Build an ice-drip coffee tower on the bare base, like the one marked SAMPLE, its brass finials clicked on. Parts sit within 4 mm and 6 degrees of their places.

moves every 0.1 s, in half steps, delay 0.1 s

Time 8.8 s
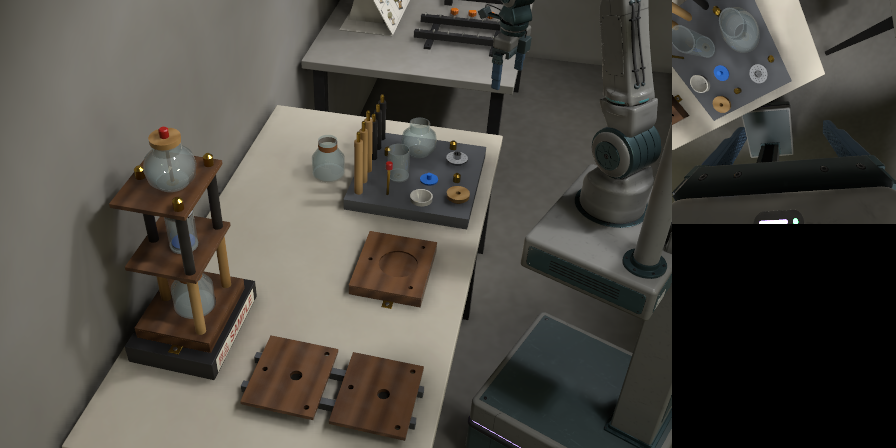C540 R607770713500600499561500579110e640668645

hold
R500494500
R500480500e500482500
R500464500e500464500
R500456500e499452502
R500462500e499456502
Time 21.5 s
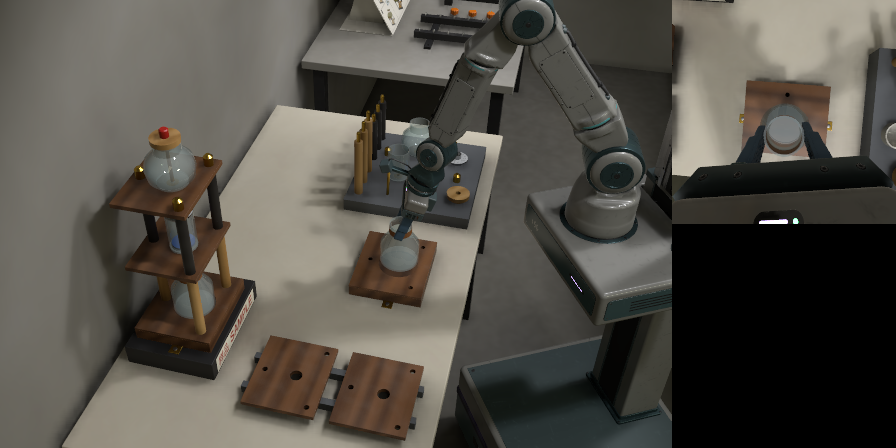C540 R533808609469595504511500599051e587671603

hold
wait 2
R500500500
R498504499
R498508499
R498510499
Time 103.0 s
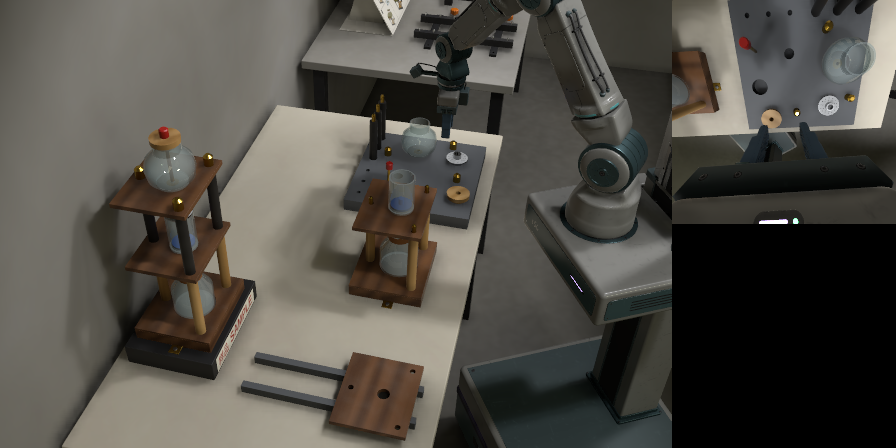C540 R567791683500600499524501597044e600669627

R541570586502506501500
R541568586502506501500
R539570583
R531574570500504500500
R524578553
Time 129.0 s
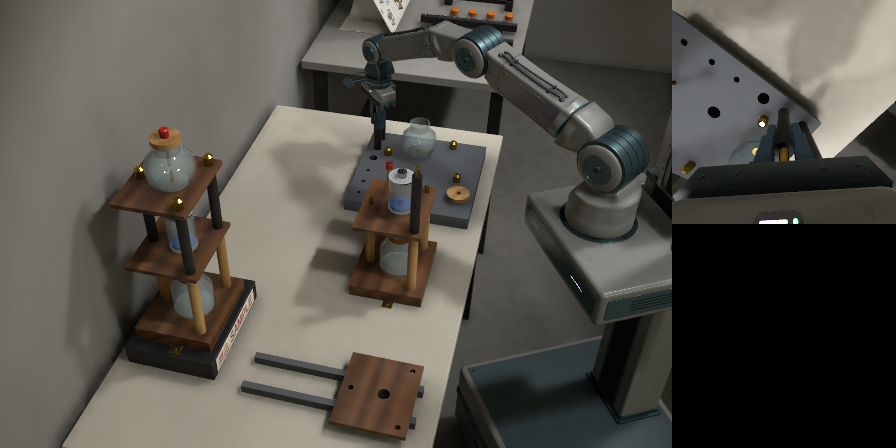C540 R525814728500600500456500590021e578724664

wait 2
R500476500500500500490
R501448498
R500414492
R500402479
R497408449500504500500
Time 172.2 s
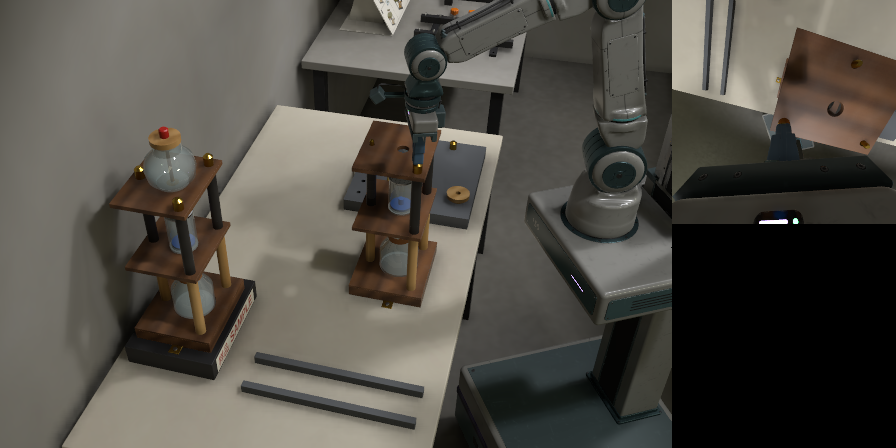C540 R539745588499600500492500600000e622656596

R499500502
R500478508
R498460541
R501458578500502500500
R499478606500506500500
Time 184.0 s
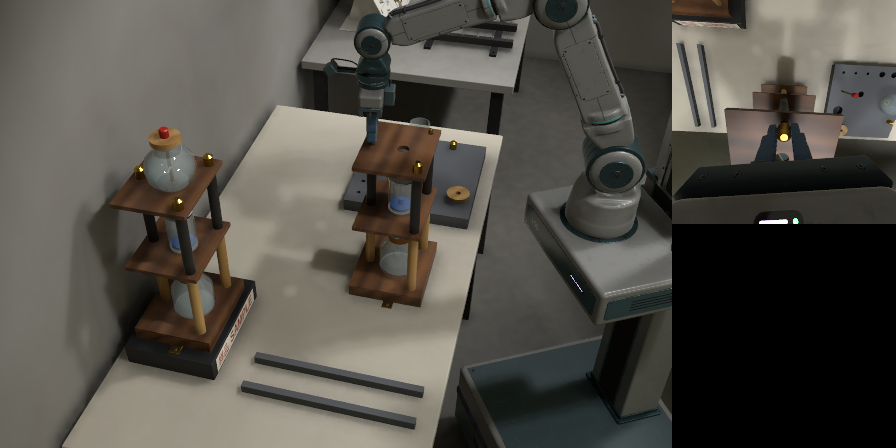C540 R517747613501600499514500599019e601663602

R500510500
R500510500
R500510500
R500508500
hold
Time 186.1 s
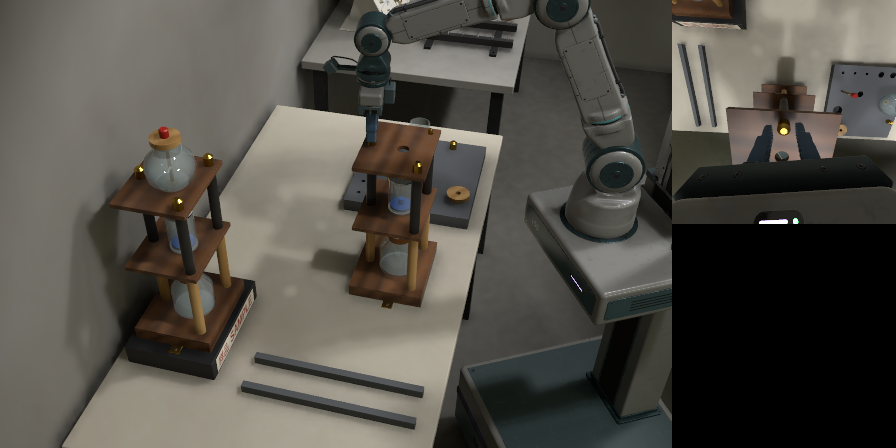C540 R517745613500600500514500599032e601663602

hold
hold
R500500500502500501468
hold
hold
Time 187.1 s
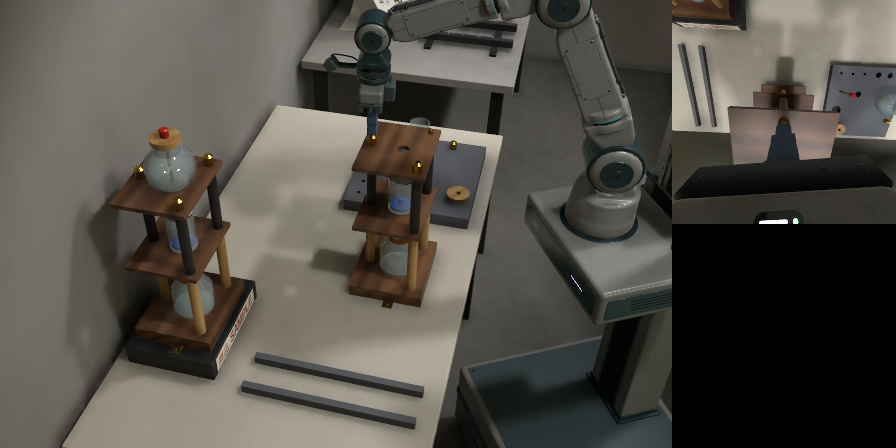C540 R517744613500600500514500599000e601662601

R500514500
R500518500
R500522500
R500522500
hold
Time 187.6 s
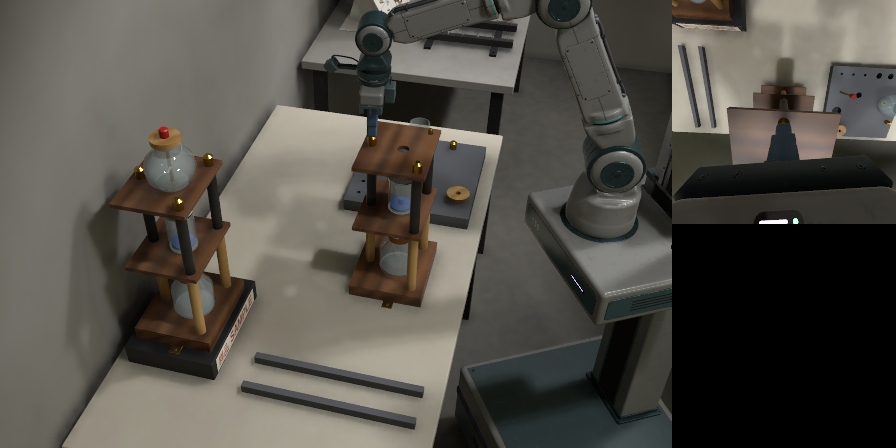C540 R517745613499600500514500599000e601662601

hold
R501496502
R506474508
R520468537500502500500
R539480570
R552510595498504499500
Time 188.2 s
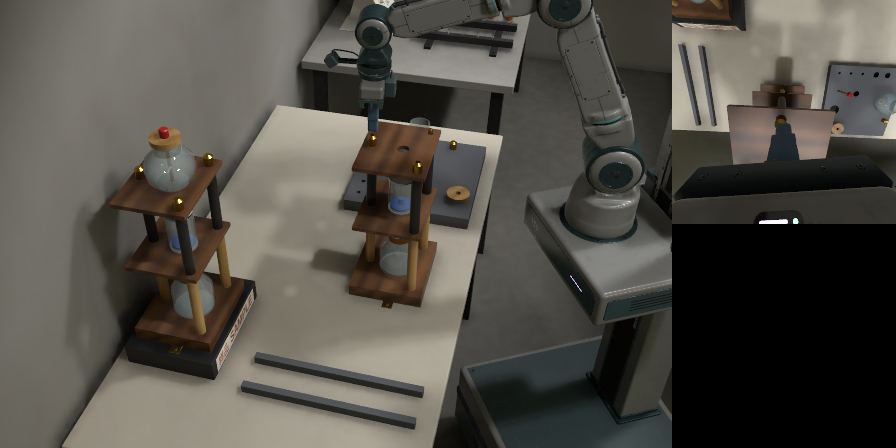C540 R518741616500600500514500599000e603662602

R553530600498504499536
R556540599500504500500
R556540599502504501500
R555542600502506501500
R554544598501506498500
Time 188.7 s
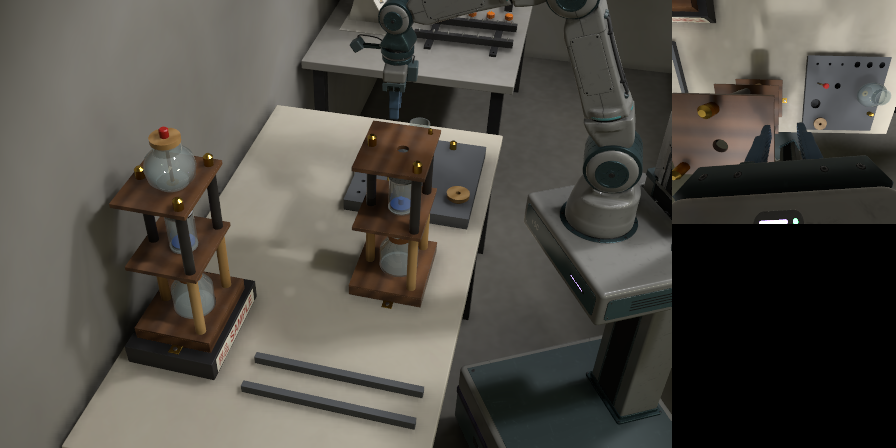C540 R533749643500600500518500598036e609660609

R554548596501506498500
R552552595
R552556595500504500500
R551558593500504500500
R550562590502506501500
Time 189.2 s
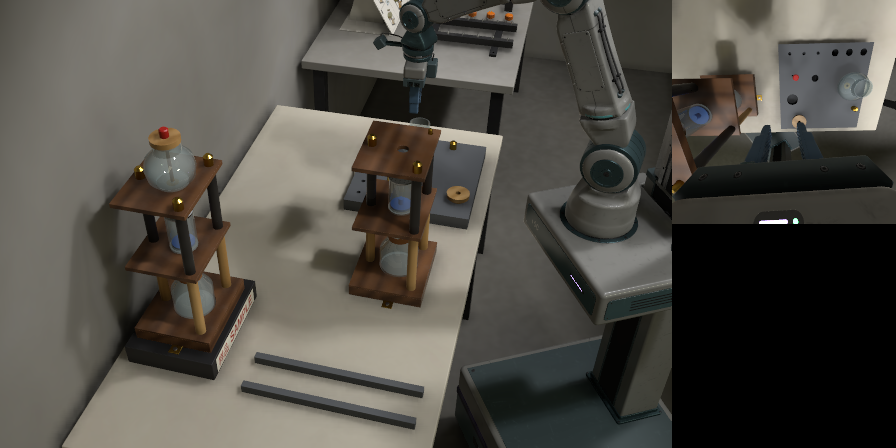C540 R545760664500600500521500598036e607662615

R550564589502506501500
R548566588
R547570587500504500500
R546574583500504500500
R546576581500506500500
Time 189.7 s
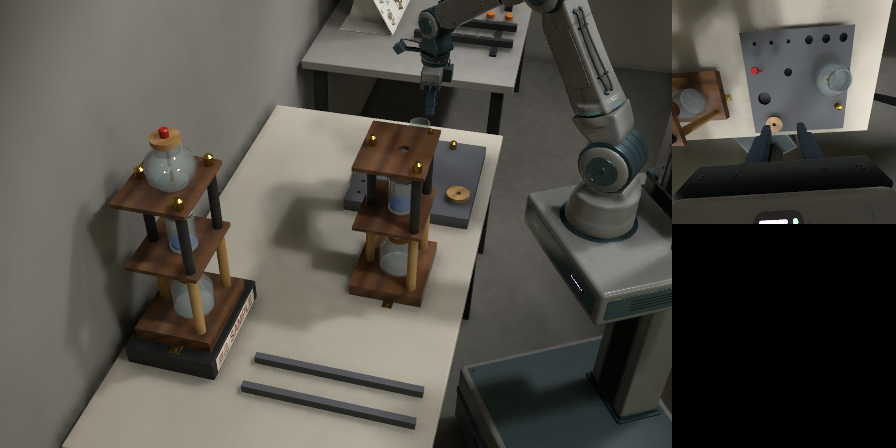C540 R557776686500600500525500597036e602668629

R544576580502506501500
R544576580502506501500
R544576580
R546576581501504498500
R544576580501504498500
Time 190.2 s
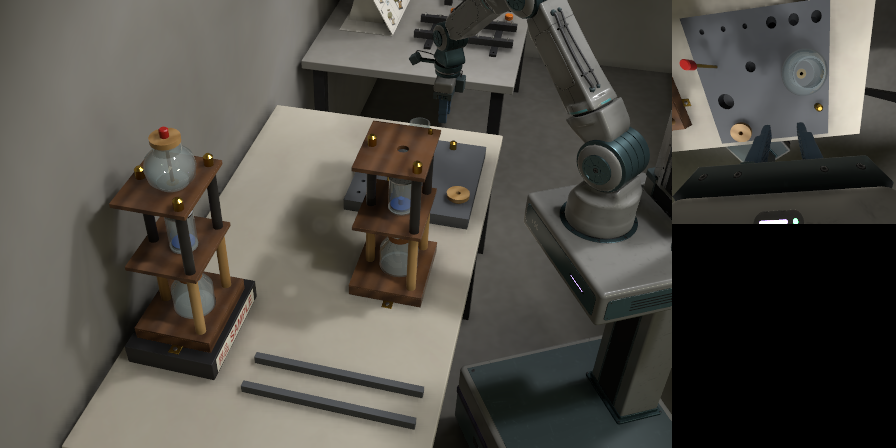C540 R568796707500600499530501595036e598680647

R542576575502506501500
R534580560
R525580543
R512568522
R503548509
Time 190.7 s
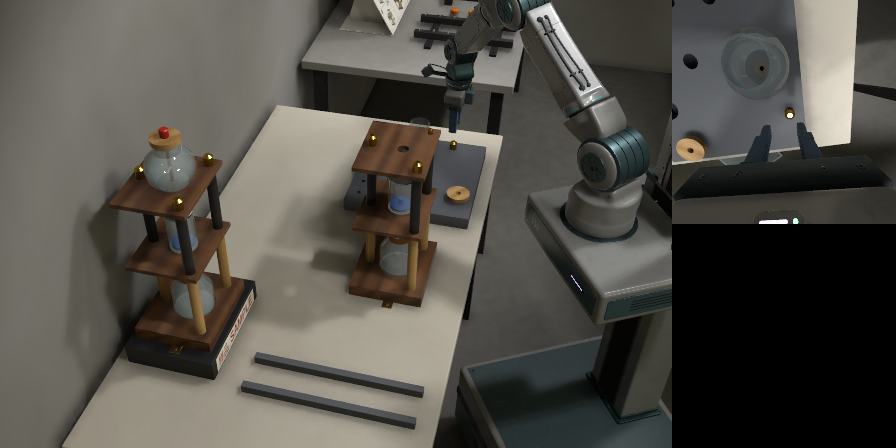C540 R578815723500600500533500594036e598696663

R500526500
hold
R500502500
R500500500
hold
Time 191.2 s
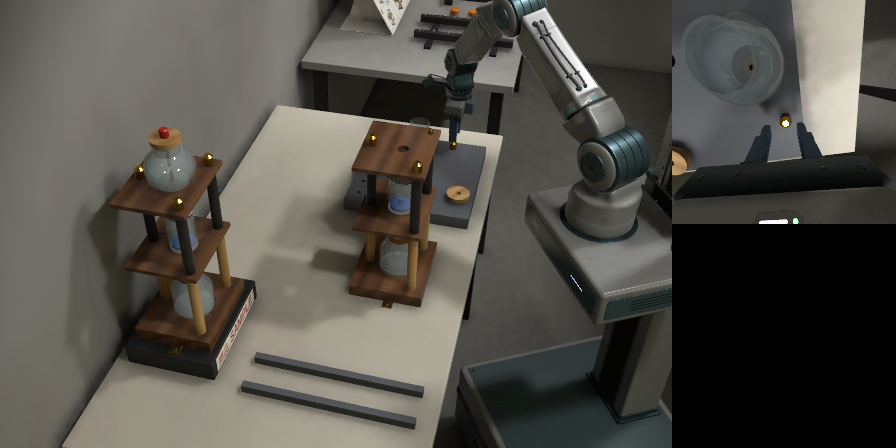C540 R578822725500600500533500594036e598700666

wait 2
R499520502
R500538506
R500544506
R499532504
R500520500
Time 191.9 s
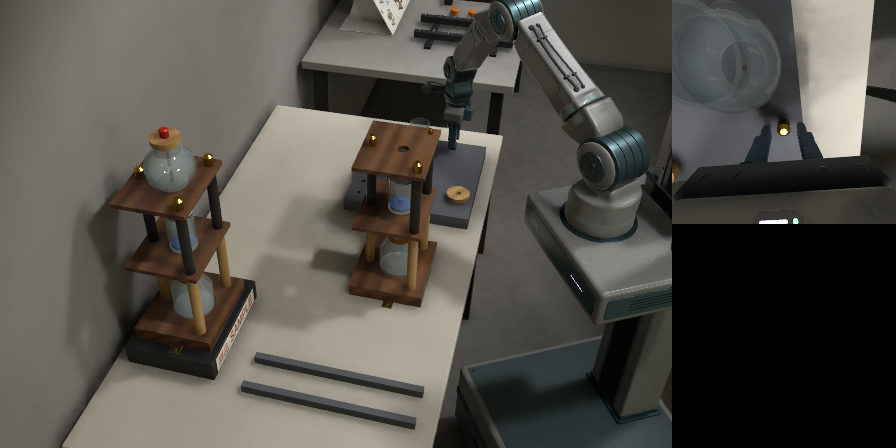C540 R578829725500600500533500594036e597704669

R500516500
hold
R500504500
hold
R500500500500500500475
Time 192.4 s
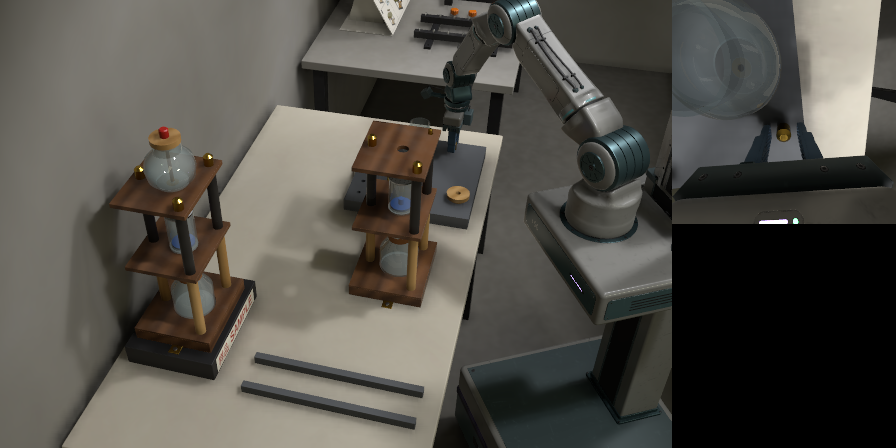C540 R578832725500600500533500594036e596707670

hold
hold
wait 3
R501474498
R499446491
R492418472
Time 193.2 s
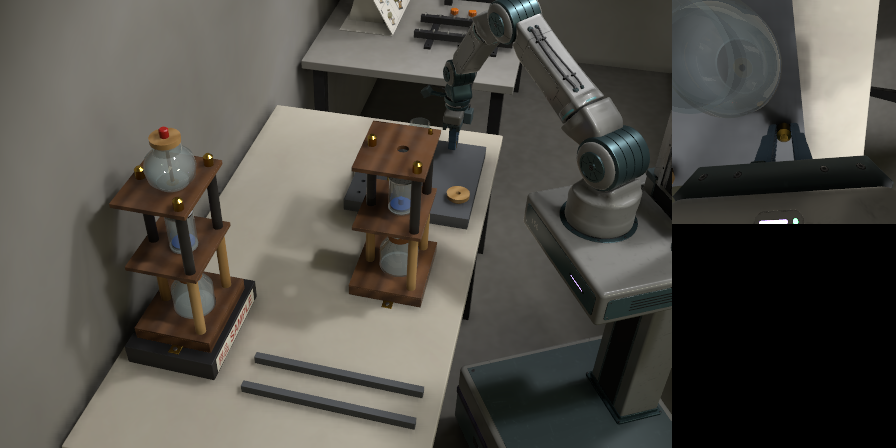C540 R578829725500600500533500594019e597706669

R487410448
R478410428
R476418415498498499500
R475422411
R475422409
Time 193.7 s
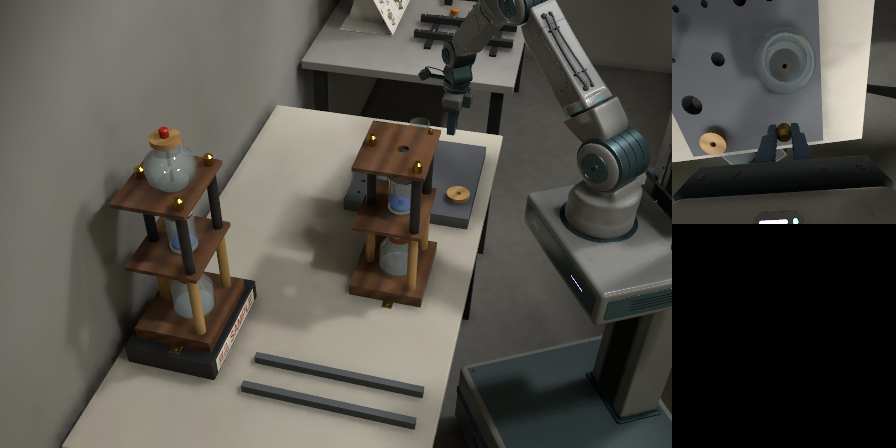C540 R573808710500600500532500595019e598688655

R475422409498498499500
R474424408
R473424410
R473422410
R475422411500498500500
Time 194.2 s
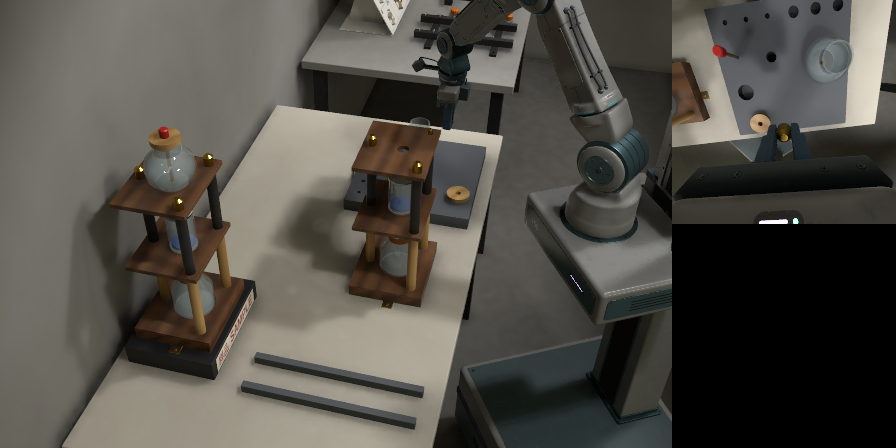C540 R567788688500600500531500595019e601671635

R475422411
R475422411
R473422410498498499500
R473424410
R475424411
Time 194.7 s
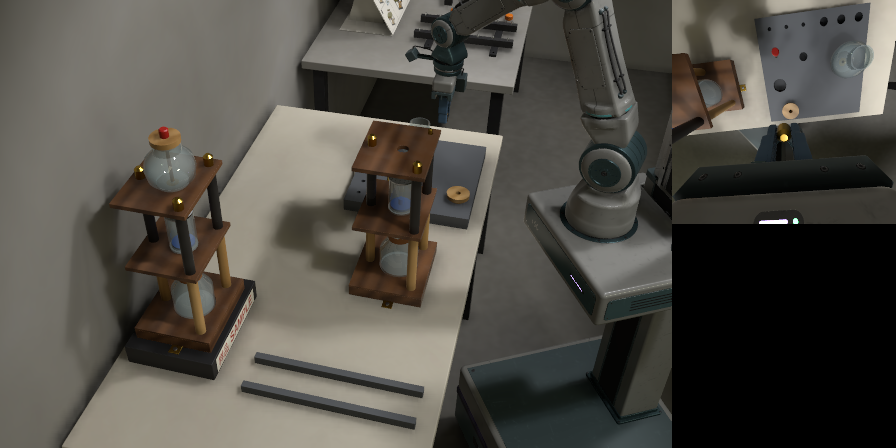C540 R561769665500600500530500595019e612661616

R475422411
R475422409498498499500
R473422410
R473424410
R473424410500498500500
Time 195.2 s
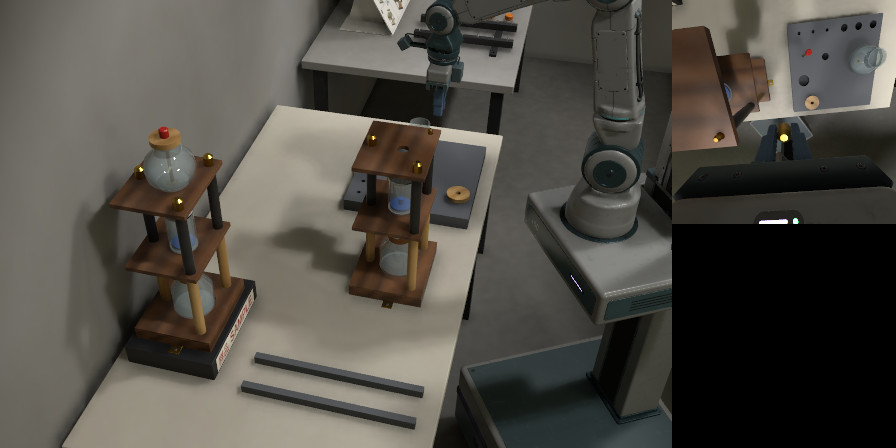C540 R555749643500600500529500596019e624656604

R474428413
R478458422
R480494435
R489524461
R495532484
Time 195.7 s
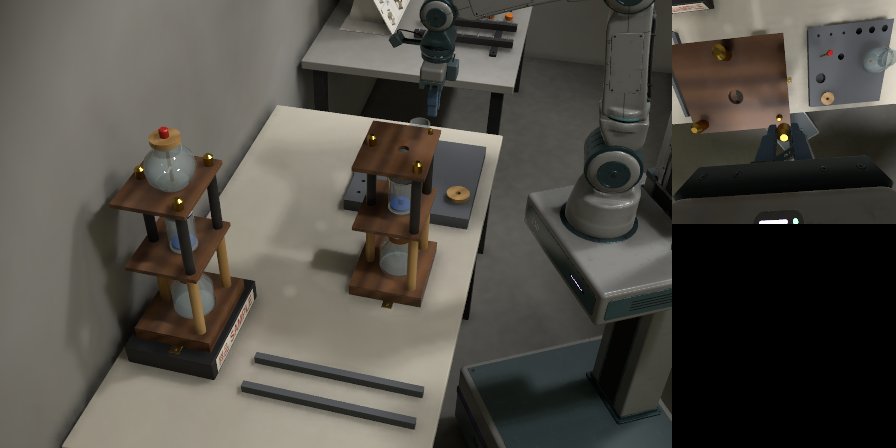C540 R549739624500600500528500596019e630655599

R501526498498500499500
hold
R499504502
hold
hold
hold
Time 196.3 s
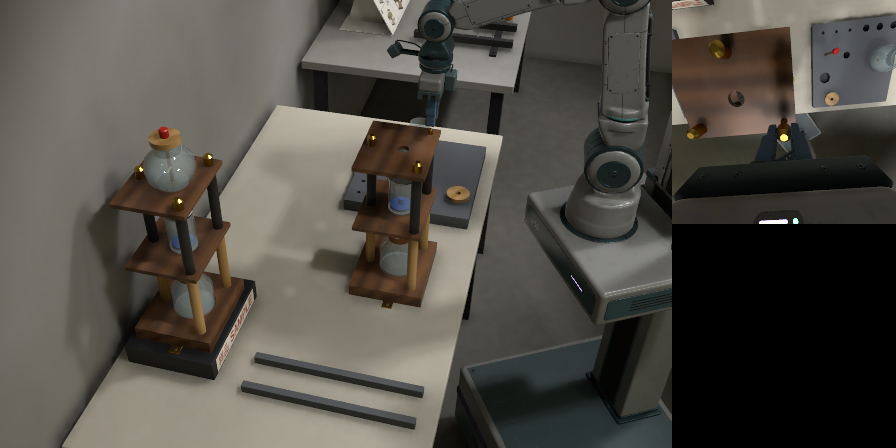C540 R549744623501600500528500596019e628655600

hold
R500502500
R500506500
R500508500
R500510500
R500510500
R500512500
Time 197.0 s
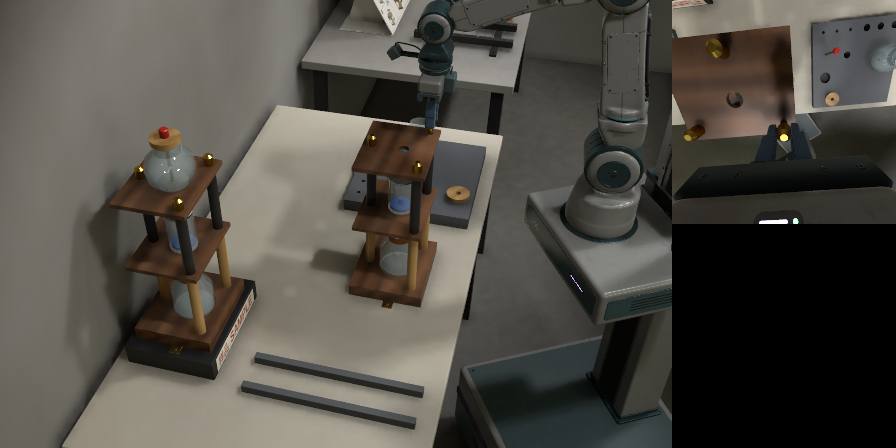C540 R549745623501600500528500596019e628655600

R500512500
R500512500
R500510500
R500510500
R500510500
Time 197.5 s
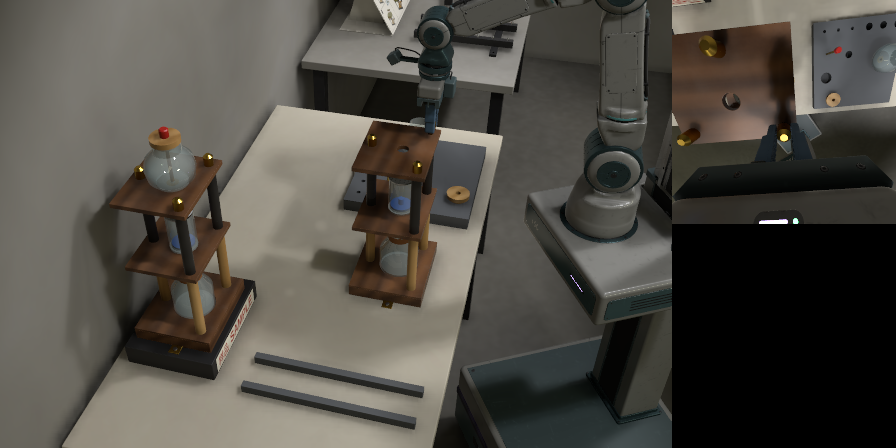C540 R549748623501600500528500596019e627655600

R500510500
R500508500
hold
hold
R499502502500500500513
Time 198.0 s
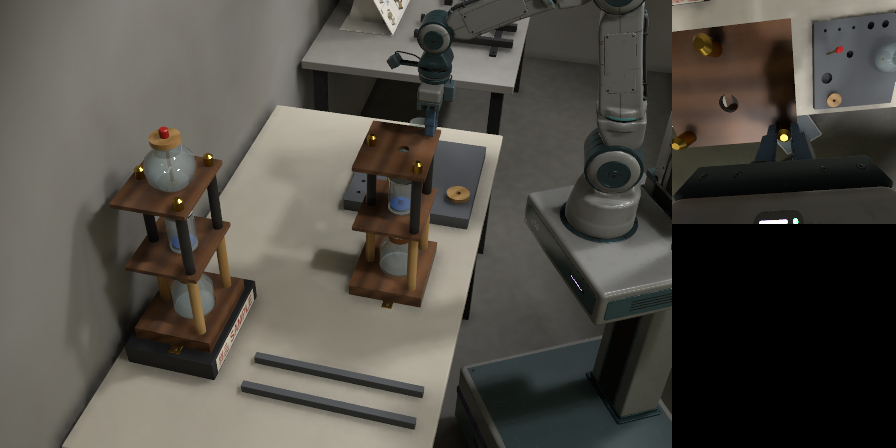C540 R549750623501600500528500596019e626655600

hold
hold
R500502500
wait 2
R500498500
R500486500
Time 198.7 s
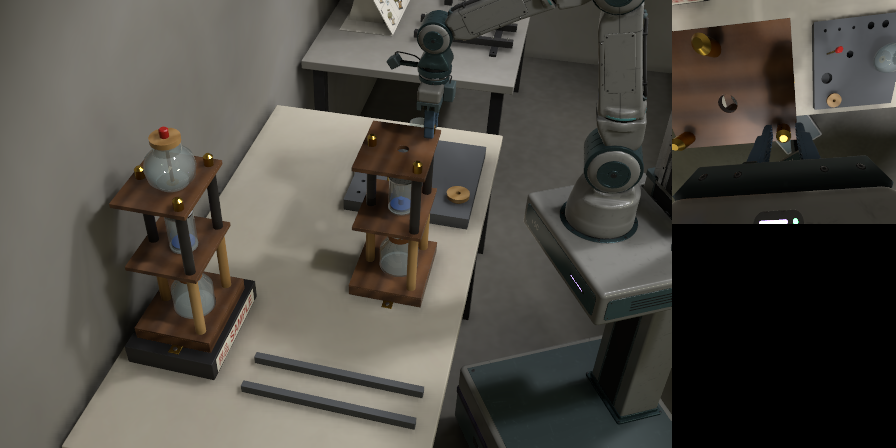C540 R549750623501600500528500596032e626655600

R500474500
R500468500
R500474500
R500484500
hold
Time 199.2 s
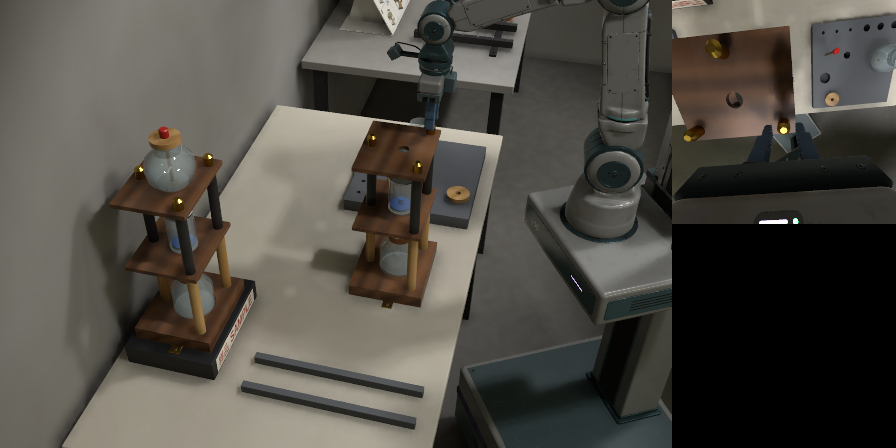C540 R549744623501600500528500596032e628655600

hold
R500500500502500501468
hold
R500500500
hold
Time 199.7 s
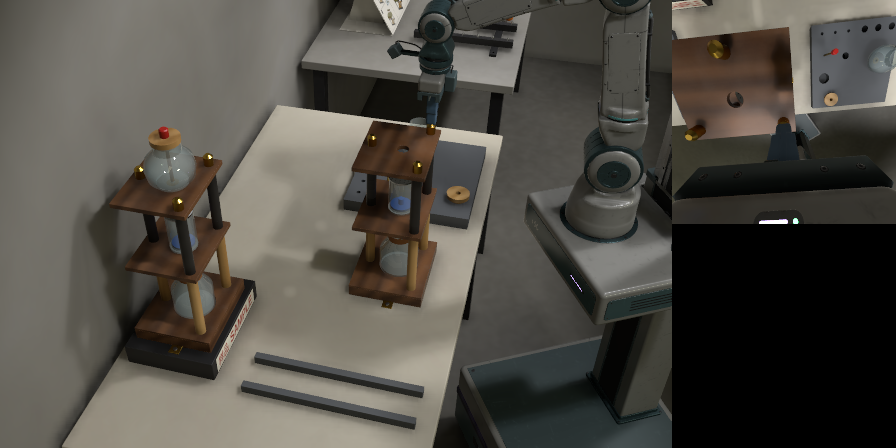C540 R549744623500600500528499596000e628655600

hold
R500506500
R500510500
R500514500
R500516500
R500522500
R500524500
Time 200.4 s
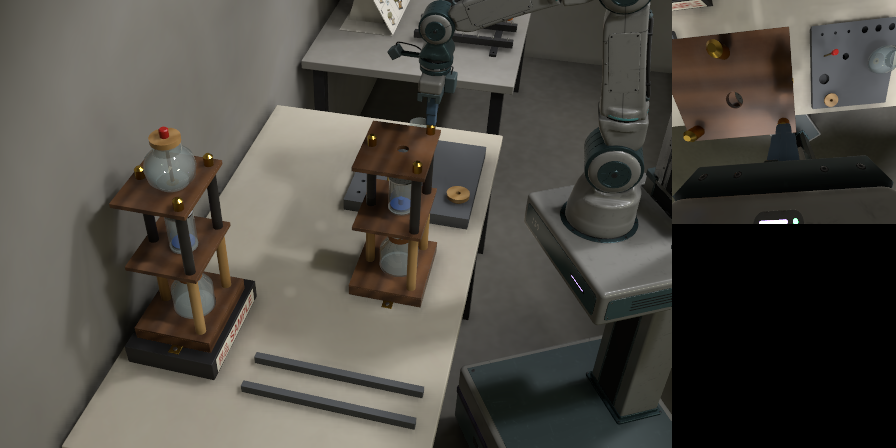C540 R549745623500600501528500596000e628655600

R500524500
hold
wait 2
R500502500
R502482507
R501470538500498500500
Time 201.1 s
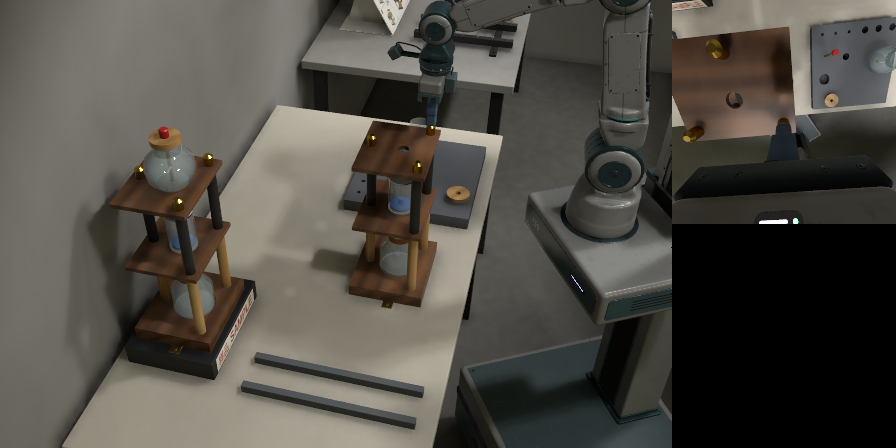C540 R549745623500600500528500596000e628655600

R505470573
R505494600
R504518610500498500540
R506530611500496500540
R506534611500496500540
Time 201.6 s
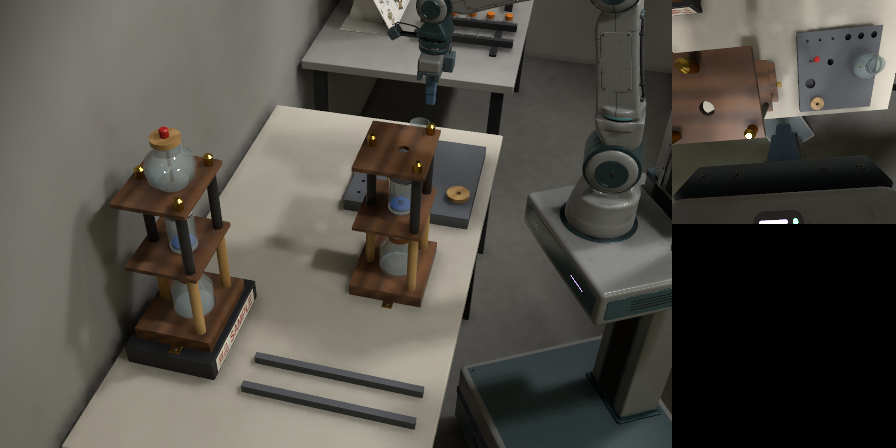C540 R550742641500600500527500596000e625656603

R507538609500498500540
R505542606502498501540
R506546604502496501500
R505552602
R505558600500496500500
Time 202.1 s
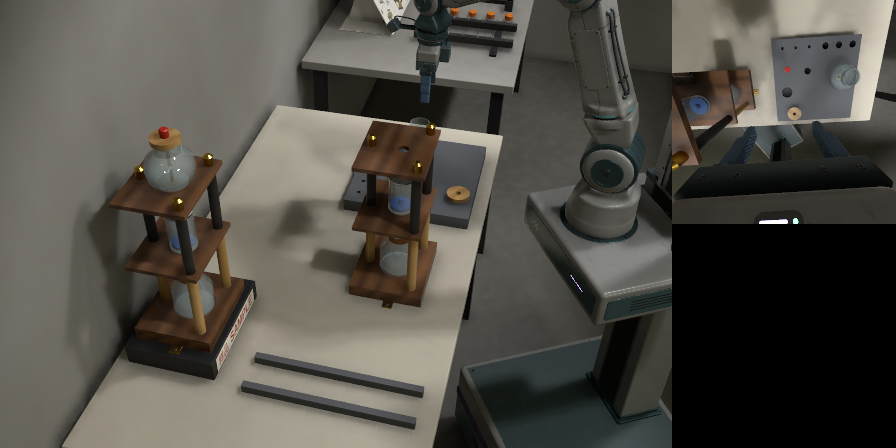C540 R551752667500600500524500597080e612660613

R504562595
R506566592502496501500e461538567
R505572587e464542569
R505574587502498501500
R503576585502498501500
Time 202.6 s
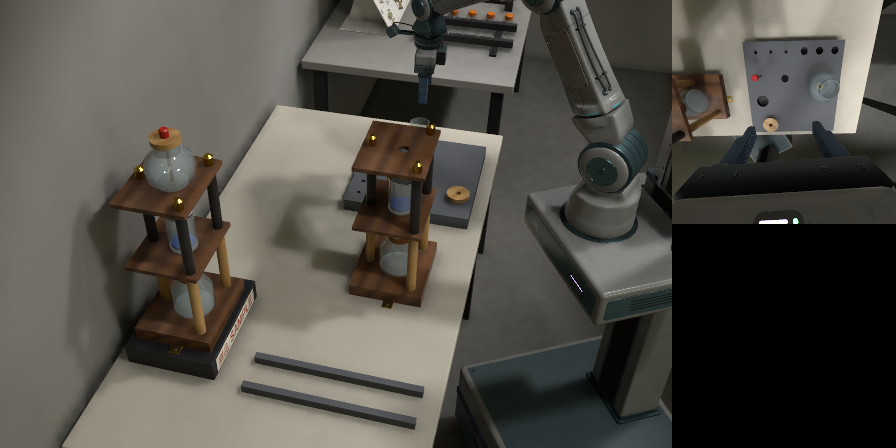C540 R552768691500600499521501598080e601669629

R503576585502496501500
R505576585
R504574583500496500500
R504574576
R503578559
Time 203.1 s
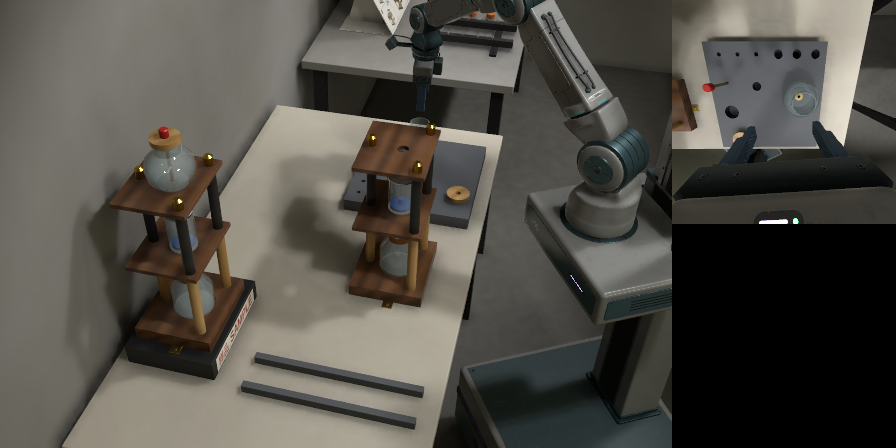C540 R553787713500600499518501598080e593684647

R502578540502500501500
R500564521
R500544508
R500524500
hold
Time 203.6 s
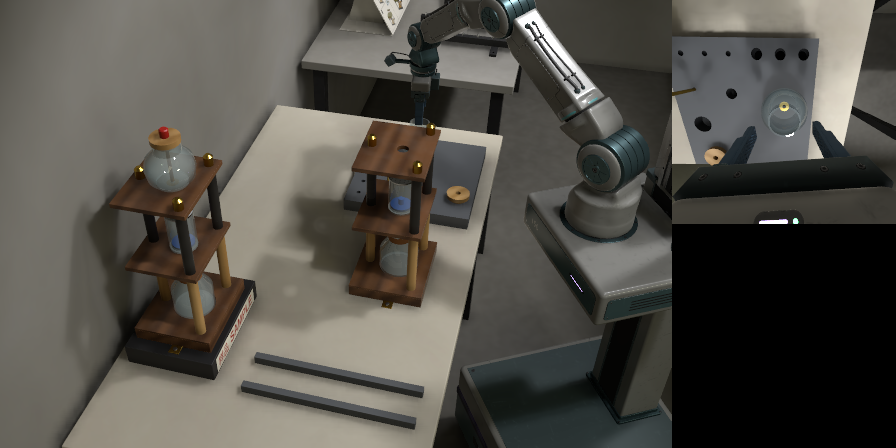C540 R554803722500600499518500598080e589697657

hold
hold
R500500500
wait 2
R500514500
R500528500
R499536502
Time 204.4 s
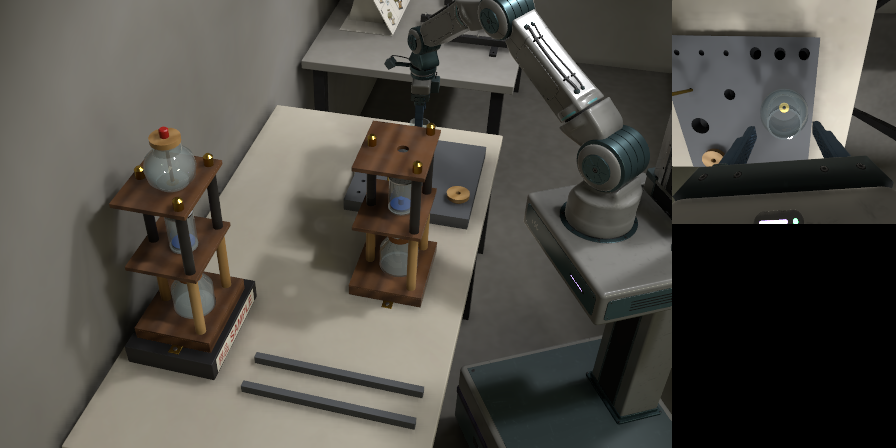C540 R554805722500600500518500598080e589697658

R499534502
R500526500
R501520498
R500510500
hold
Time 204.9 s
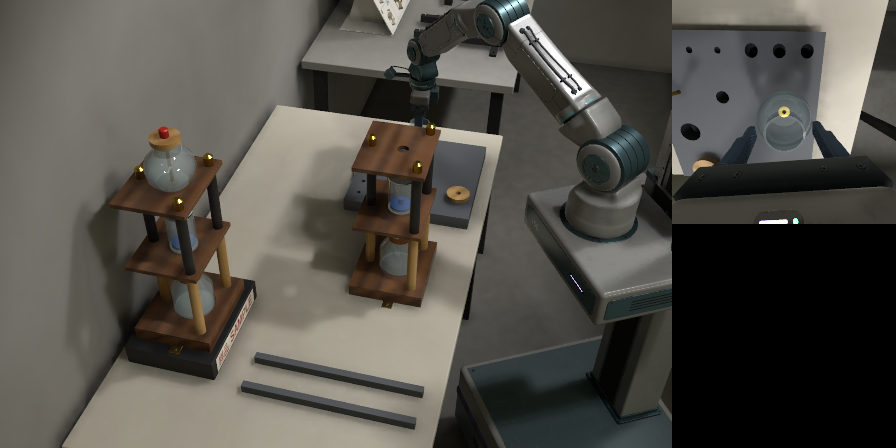C540 R553813722500600500518500598080e588702660

hold
R500500500500500500468
hold
hold
hold
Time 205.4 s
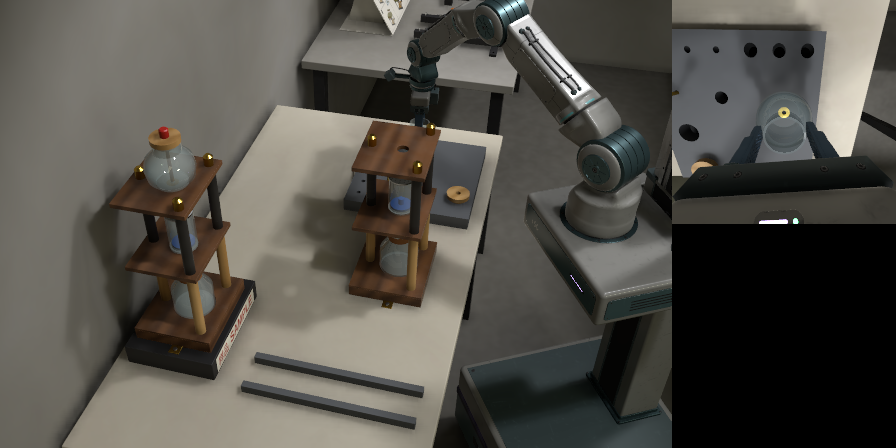C540 R554814722500600500518500598055e588702660

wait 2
R500474500500500500490
R501444498
R498408493
R498392480
R493386462
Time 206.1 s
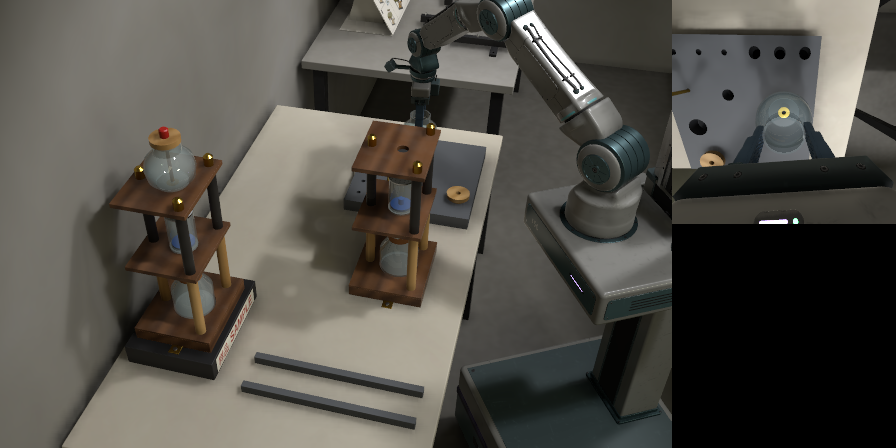C540 R554804722500600500518500598055e589697657

R490392445
R487402427
R485410418500498500500
R484414414
R484416414500498500500
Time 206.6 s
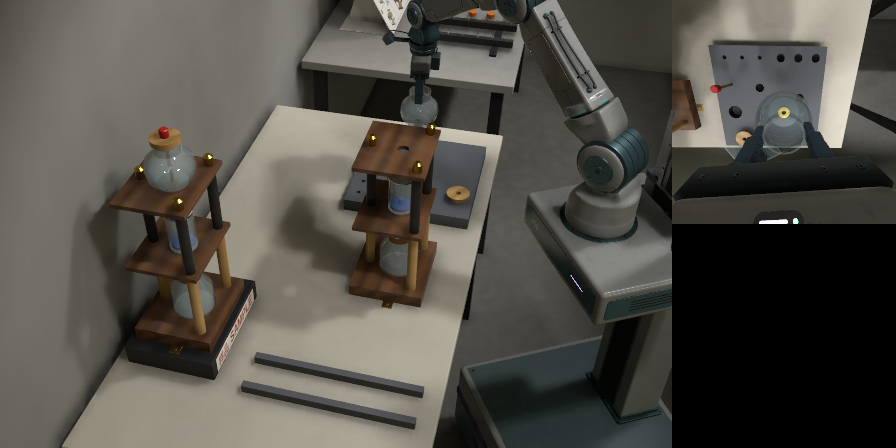C540 R551779707500600500517500598055e595679642

R485416412
R483416411498498499500
R483416411
R483418411498498499500
R482422407500498500500
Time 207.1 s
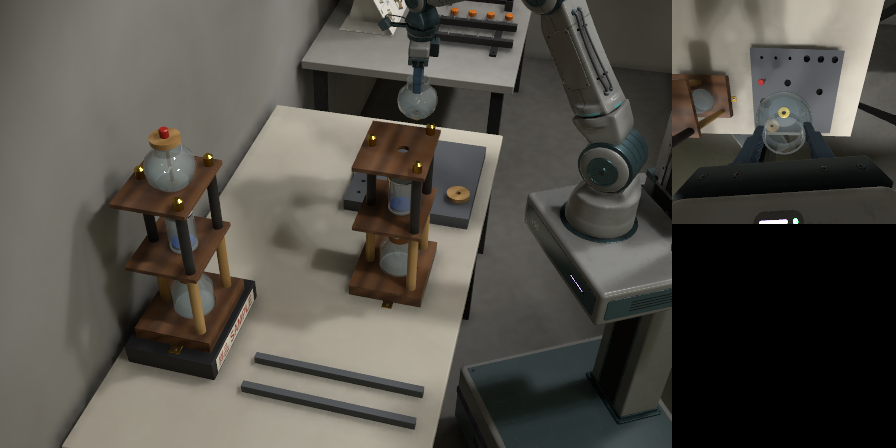C540 R547758686500600500516500599055e602667625

R483424405
R482428402500498500500
R482432402498498499500
R481436398
R480438396498498499500
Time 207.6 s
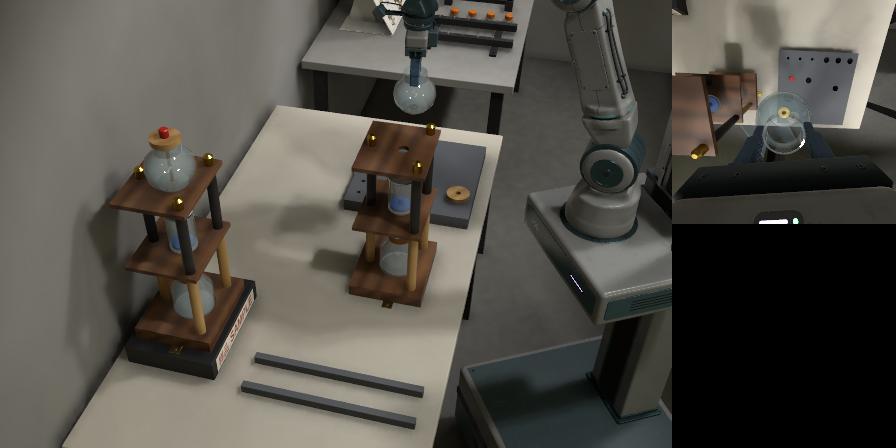C540 R543739662500600500514500599055e612660612

R480442394500498500500
R480446394500498500500
R479448391500498500500
R479450389
R479452389498498499500
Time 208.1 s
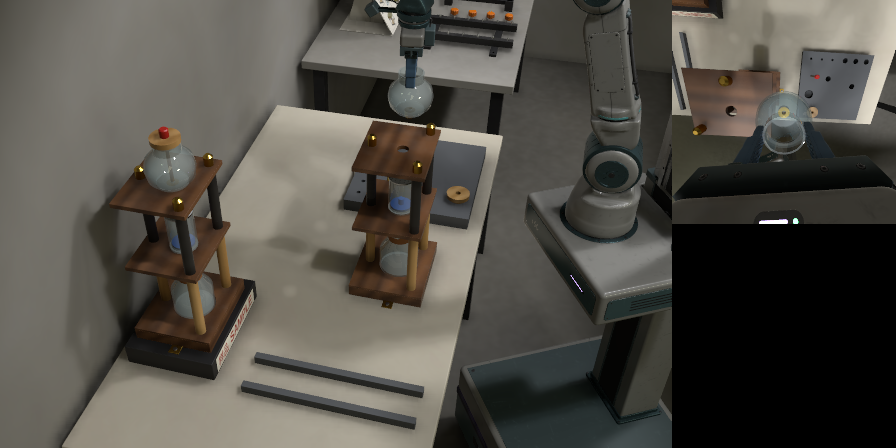C540 R538725635501600500513499599055e619657603

R480458394498498499500
R482484407
R487516427
R492538458
R496538484
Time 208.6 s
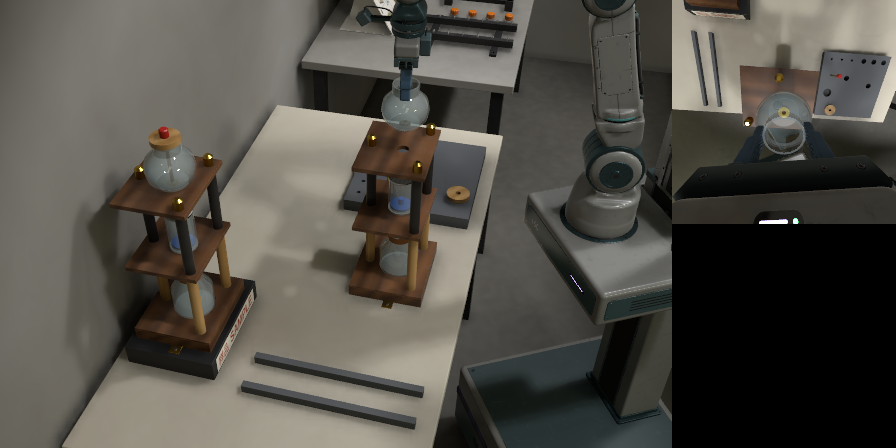C540 R534719611501600500512500599055e620656599

R501526498
hold
R500500500
hold
R499500502
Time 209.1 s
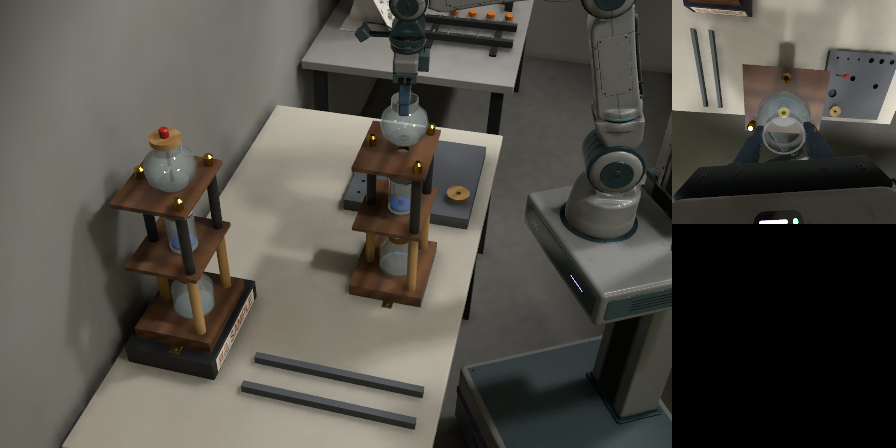C540 R533725609501600500512500599055e620656599

hold
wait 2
R500500500
R502504499
R502508499
R502510499
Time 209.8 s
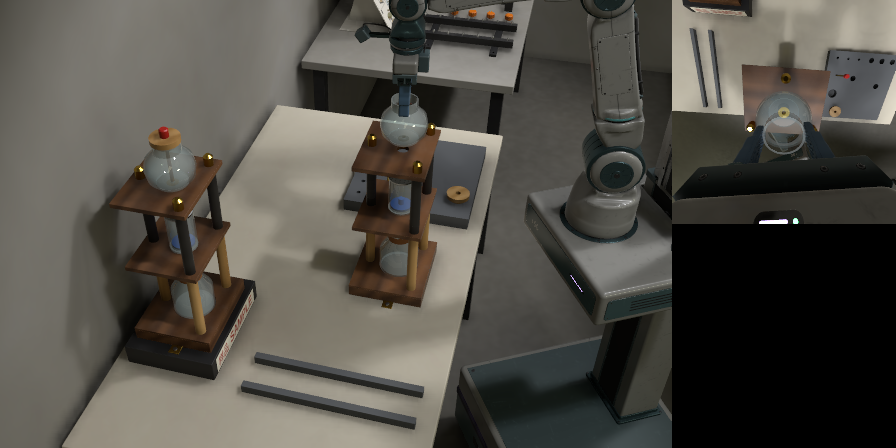C540 R533726609501600500512500599055e620656599

R500510500
R500510500
R500510500
R500510500501500502500
R500510500
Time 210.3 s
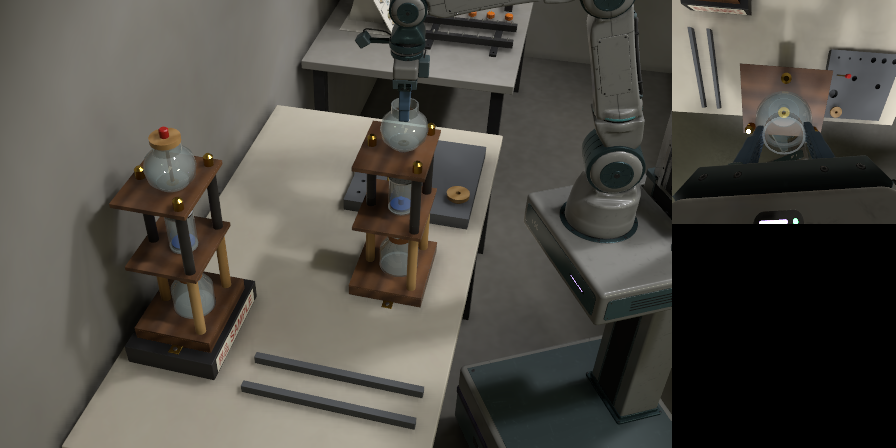C540 R533729609501600500512500599055e620656599

R502508501
R500508500
R499510502
R500510500
R502510501
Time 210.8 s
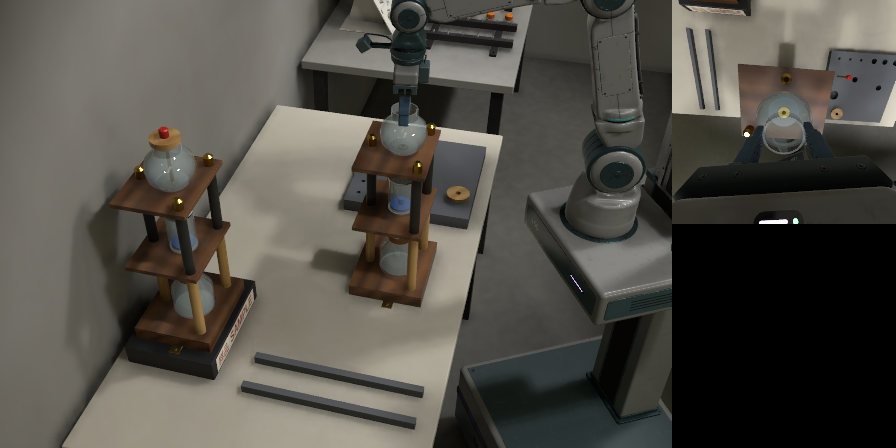C540 R533731609500600500512500599055e620656599

R500506500
hold
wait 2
R500498500
hold
hold
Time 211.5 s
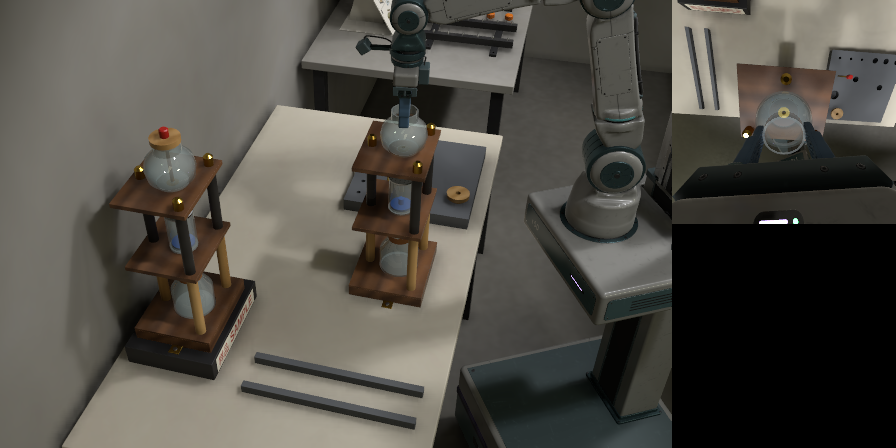C540 R533732609500600500512500599055e619657599

hold
R500500500500500500515
hold
hold
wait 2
R502484501
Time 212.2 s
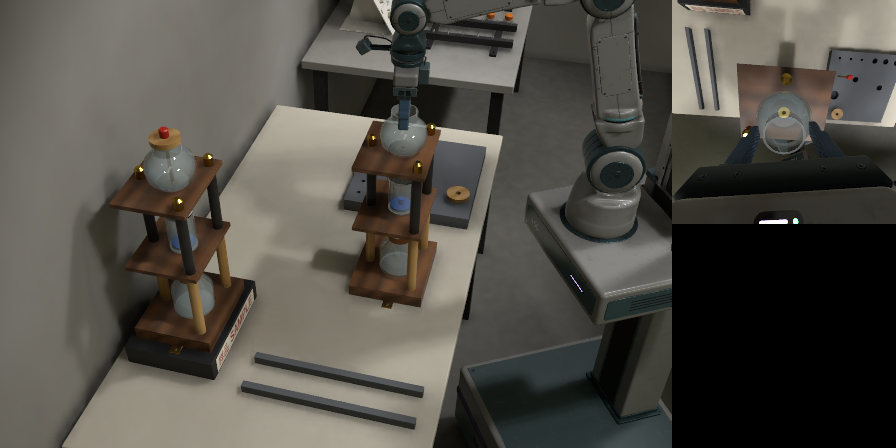C540 R533732609500600500512500599070e619656599

R501460502
R518448524
R540454554500502500500
R558474583498504499500
R568496594498506499510
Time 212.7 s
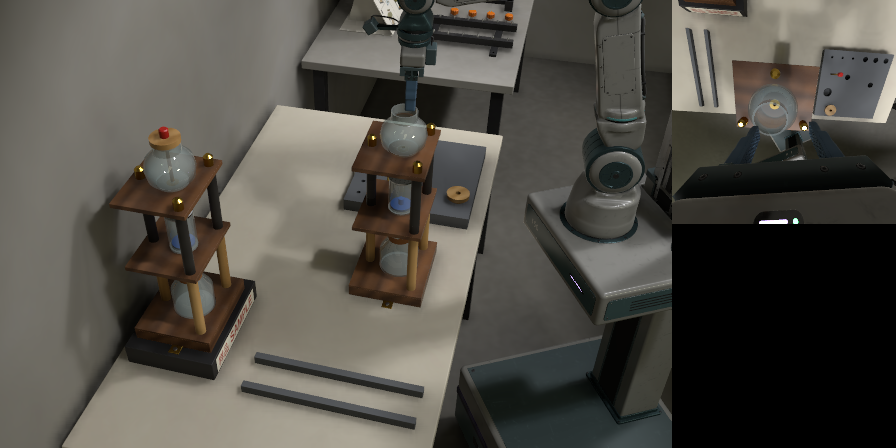C540 R538723616500600500513500599070e623656599

R567520596500506500500
R568536592502506499500
R564554586501508498500
R556572578501508498500
R545590566500508500500
